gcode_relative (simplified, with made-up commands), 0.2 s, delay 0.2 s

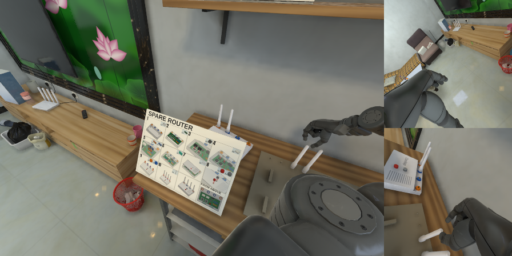R 99 -716 182, 4 -2 -100, 92 -40 5, 13, tips 15 27 124, 15 66 125, 6 44 74, -10 40 66, -21 39 60. L 295 418 425, 0 0 -100, -98 -17 0, 96, tips 15 12 123, 21 -106 124, 4 -106 125, -13 -107 122, -28 -104 102. Base. Head -39 40. Camera 64 -54 639, 58 -48 -66, -63 -77 1

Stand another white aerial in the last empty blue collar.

T1 G91 G1 X-0.9 Y0.7 Z-10.7
T2 G91 G1 X0.2 Y-0.5 Z0.1
